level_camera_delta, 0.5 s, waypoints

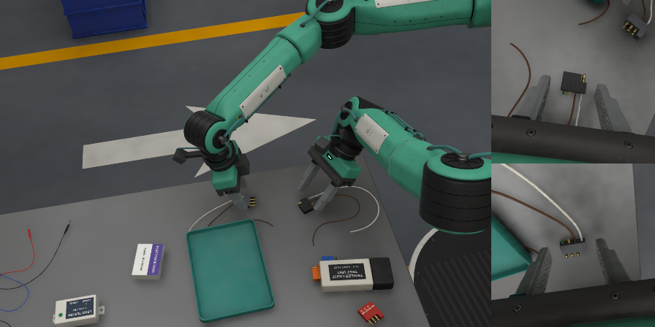R -79 1013 783, 26 97 -1, 3 0 100, 54. L 73 1009 769, -51 81 -30, -49 1 87, 54. Camera 1843, -5 76 65, 100 7 0

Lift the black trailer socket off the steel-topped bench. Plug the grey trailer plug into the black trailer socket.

R500516500500501500490 L496518500501501500490
